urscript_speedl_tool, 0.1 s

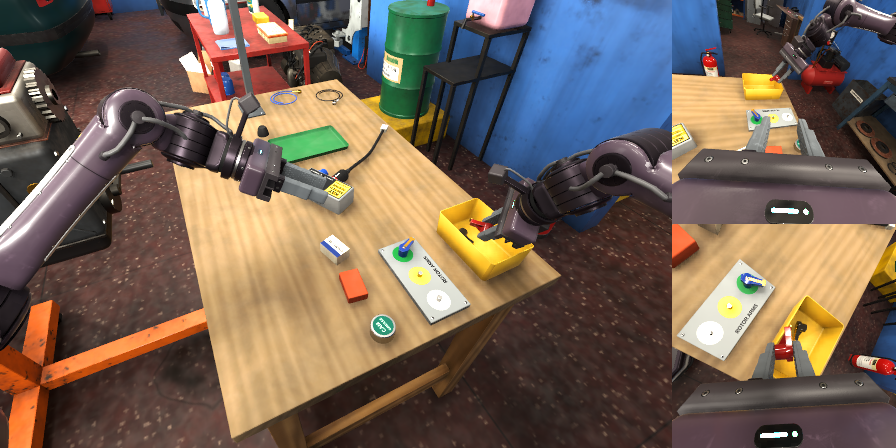R 304 485 462, -19 88 44, 43 -33 84, 25. L -29 354 429, 90 43 0, 9 -19 -98, 38. Camera 620, 0 71 70, 100 0 0

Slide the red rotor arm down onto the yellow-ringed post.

speedl(in_tool([0.074, -0.065, -0.005, -0.28, 0.35, -0.51]), a=5) # right
rq_move(252) # right
speedl(in_tool([-0.003, -0.043, 0.147, -0.29, -0.33, -0.54]), a=5) # left
rq_move(186) # left
